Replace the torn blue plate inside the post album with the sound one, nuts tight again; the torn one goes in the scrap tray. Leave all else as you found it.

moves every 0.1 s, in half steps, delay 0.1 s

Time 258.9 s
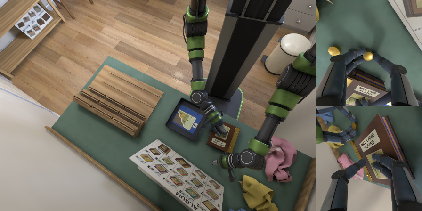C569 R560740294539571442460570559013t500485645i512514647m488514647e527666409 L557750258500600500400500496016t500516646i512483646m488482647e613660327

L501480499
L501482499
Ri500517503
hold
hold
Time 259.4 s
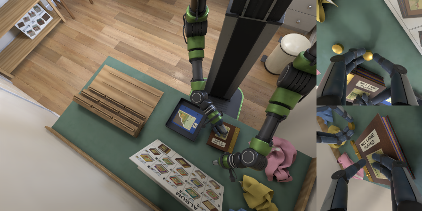C569 R560740294539571442460570559013t500485645i512514647m488514647e527666408 L557747258500600500400500496016t500516646i512483646m488482647e614660328

hold
L500486500
L503470503500502500500
L509450513500512500500
L521440529500520500500
L537444556500524500500
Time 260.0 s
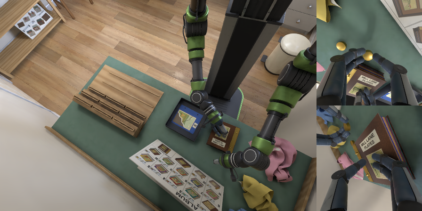C569 R560740294539571442460570559012t500485645i512514647m488514647e527666409 L559740260500600500400500501016t500516646i512483646m488482647e616662332

L550458579500524500500t500492497m500508498
L553478592t500491496i500506498m500508497
Ri500516503 L549494593t500490496m500509497
L538504578i500507498
L528508558t500491497
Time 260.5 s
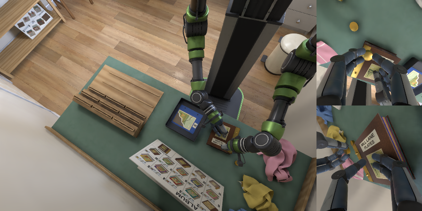C569 R560740294539571442460570559012t500485645i512514647m488514647e527666408 L568735277500600500401500512016t500515645i512483646m488482647e626666350

L517506533
R500528506
hold
L500502500
hold
Lt500493497i500505498m500508497
Lt500494498i500504499m500507498
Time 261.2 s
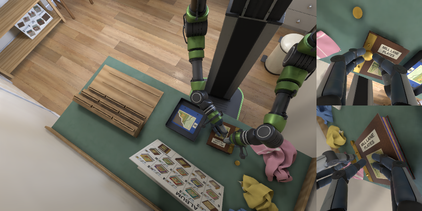C569 R560740294539571442460570559012t500485645i512514647m488514647e527666408 L571736281500600500401500512016t500516645i512483646m488482647e628666354

hold
L500502497
hold
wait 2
L498502489
Ri500517502 L498504480
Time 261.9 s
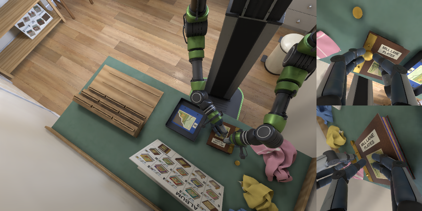C569 R560740294539571442460570559012t500485645i512514647m488514647e527666408 L570736281500600500401500512016t500516645i512483647m488482647e628666354

L497506473
Ri500517503 L497508473
L498512480
Ri500518504m500518503 L498512489
L499510496
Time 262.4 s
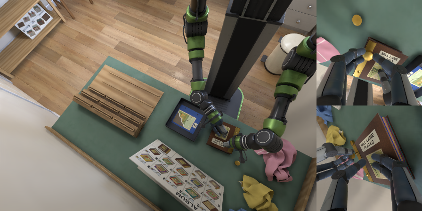C569 R560740294539571442460570559012t500485645i512513646m488514647e527666408 L570738277500600500401500512016t500516645i512483647m488482647e626666350

hold
Ri500518503
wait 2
L501504499
Ri500519504m500519503 L501506499
L501508499499500499500
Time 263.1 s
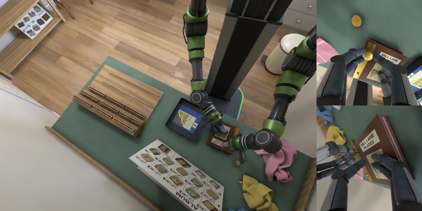C569 R560740294539571442460570559012t500485645i512514646m488513646e527666408 L570739277500600500401500512016t500516645i512483647m488482647e626666349

L500508500
L500508500
hold
hold
Lt500493498i500505498m500508497
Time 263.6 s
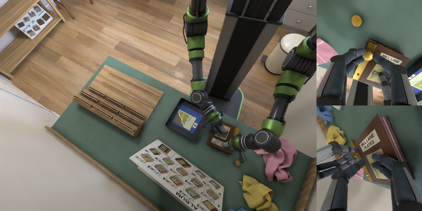C569 R560740294539571442460570559012t500485645i512514647m488514646e527666408 L570740277500600499401500512016t500516645i512483647m488482647e626666349

Lt500492497i500506498m500509497
Lt500491497i500507498
hold
Lm500509497
Rm500520504
hold
L499504499501508499500
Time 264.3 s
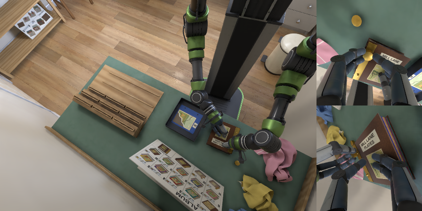C569 R560740294539571442460570559012t500485645i512514647m488514647e527666408 L570740277500600499401500512016t500516645i512484646m488482646e626666349

L499504499501524499500
L500504500501538501500
L500504500501546501500
Ri500518503m500519503 L500504500501548501500
L500504500501548499500
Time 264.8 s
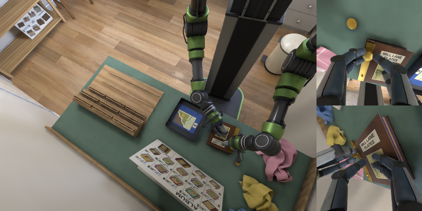C569 R560740294539571442460570559013t500485645i512514647m488514647e527666408 L570740277500600499407500538016t500516645i512484646m488482646e624665346

L500504500501548499500
L500504500501548499500
L500504500500550500500
L500504500500550500500
L503504500501550499500
